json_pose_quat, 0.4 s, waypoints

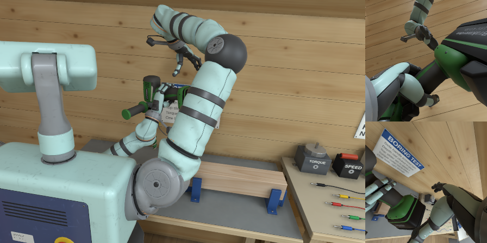R 464 -205 570, -11 -18 -98, 87 -49 -1, 81, tips 12 -31 89, 18 110 90, 4 111 91. L 522 -142 485, 87 -46 21, 11 -23 -97, 36, tips 14 -11 103, 18 -63 105, 3 -55 103. Base. Camera -343 -308 776, 89 12 -43, 16 -99 5
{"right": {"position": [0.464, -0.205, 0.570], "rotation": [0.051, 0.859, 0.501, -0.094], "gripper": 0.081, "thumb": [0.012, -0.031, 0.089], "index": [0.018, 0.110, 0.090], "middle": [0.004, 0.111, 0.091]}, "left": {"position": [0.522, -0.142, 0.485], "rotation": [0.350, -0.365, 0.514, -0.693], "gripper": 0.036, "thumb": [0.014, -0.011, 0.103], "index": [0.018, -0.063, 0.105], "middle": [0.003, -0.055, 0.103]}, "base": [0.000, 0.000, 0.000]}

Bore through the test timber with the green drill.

{"right": {"position": [0.462, -0.214, 0.570], "rotation": [0.050, 0.859, 0.501, -0.090], "index": [0.018, 0.110, 0.089]}, "left": {"position": [0.521, -0.152, 0.489], "rotation": [0.352, -0.366, 0.519, -0.687], "gripper": 0.021, "thumb": [0.017, -0.052, 0.092], "index": [0.017, -0.044, 0.102], "middle": [0.004, -0.046, 0.099]}, "base": [-0.006, -0.097, 0.000]}
